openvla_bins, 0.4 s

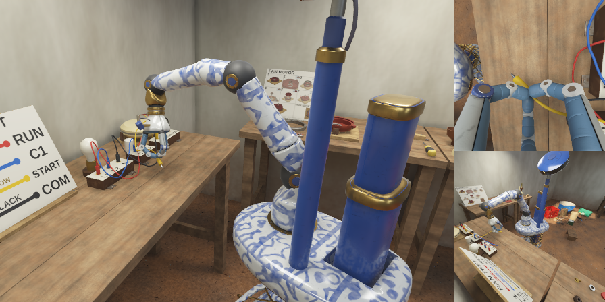R -242 25 1090, 1 100 9, -59 -7 80, 2, tips 0 -8 130, 8 2 133, -9 3 133. Base. Camera 542, 3 -92 -39

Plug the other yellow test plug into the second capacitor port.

112 83 161 171 75 163 0 128 130 127 126 127 126 130 127 126 128 128 128
